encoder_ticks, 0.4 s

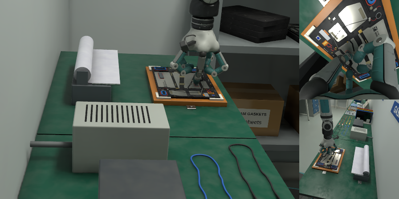R joints -26 59 114 1 7 107, 428 182 33, 0 0 -100, 14 -99 0, 22, tips 0 3 145, 26 -8 108, 16 22 108, -15 22 108, -26 -8 108. Torso joints 866. Base. Camera 503 1506 488, 4 -93 -37, -100 -6 6
1750,2719,3348,2057,2123,3266,22,0,3,145,26,-8,108,16,22,108,-15,22,108,-26,-8,108,866,0,0,2048

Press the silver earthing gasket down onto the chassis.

1758,2705,3360,2056,2126,3257,23,0,-5,150,26,-8,108,16,22,108,-15,22,108,-26,-8,108,866,0,0,2048
